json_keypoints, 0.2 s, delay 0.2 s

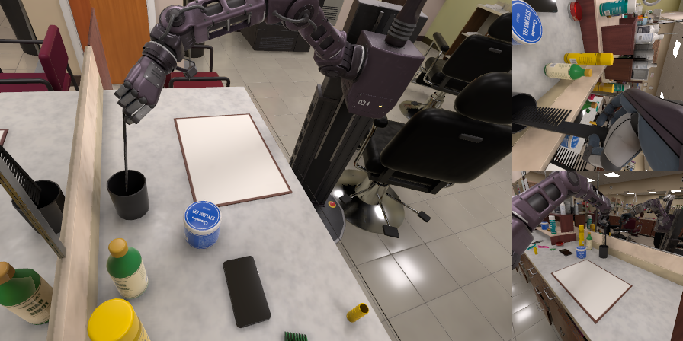R 519 -641 280, 25 -66 -71, 93 35 0, 7, tips 15 26 91, 15 54 91, 5 38 53, -9 36 47, -18 35 43. Camera 940 -402 622, -70 6 -71, -8 98 17
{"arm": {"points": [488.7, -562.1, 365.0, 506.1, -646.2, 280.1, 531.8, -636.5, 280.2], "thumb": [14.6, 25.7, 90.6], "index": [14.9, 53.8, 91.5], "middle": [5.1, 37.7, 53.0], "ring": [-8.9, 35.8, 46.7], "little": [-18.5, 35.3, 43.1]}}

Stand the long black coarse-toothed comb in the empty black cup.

{"arm": {"points": [491.2, -567.3, 296.8, 511.9, -650.1, 211.9, 530.6, -643.0, 211.9], "thumb": [15.5, 36.2, 85.6], "index": [16.7, 44.6, 86.3], "middle": [5.1, 37.7, 52.9], "ring": [-8.6, 35.6, 46.7], "little": [-18.1, 35.3, 43.2]}}
